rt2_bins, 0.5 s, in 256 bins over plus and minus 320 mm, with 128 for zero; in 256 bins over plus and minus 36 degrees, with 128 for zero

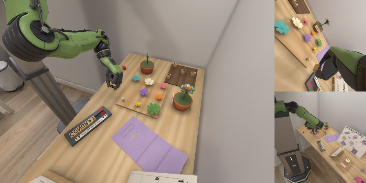R 107 -429 114, -47 -11 -88, 31 -95 -4, 11, tips 15 29 124, 15 65 125, 7 44 65, -10 42 57. Base. Camera -134 -826 565, 49 46 -74, 68 -73 -1

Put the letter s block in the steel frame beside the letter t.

0 128 128 128 128 128 128 255 128 128 128 128 128 128 128 128 128 128 129 128 128 128 82
